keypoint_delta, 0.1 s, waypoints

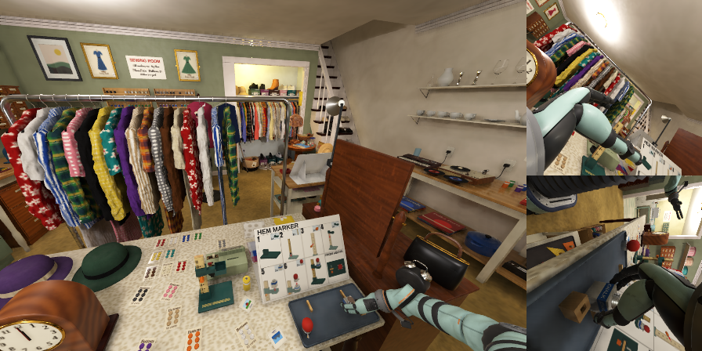R 349 736 422, -19 77 61, -96 0 -29, 51, tips 13 7 105, 20 71 105, 5 71 106. L -312 512 140, 78 -17 61, 63 30 -72, 81, tips 13 10 103, 18 -89 104, 3 -89 105. Base. Camera 778, 0 41 91, 100 -1 0

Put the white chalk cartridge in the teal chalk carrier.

R500503502497499500506500503t500499500i500501500m500500500 L500500500500500498501499499 B500499500
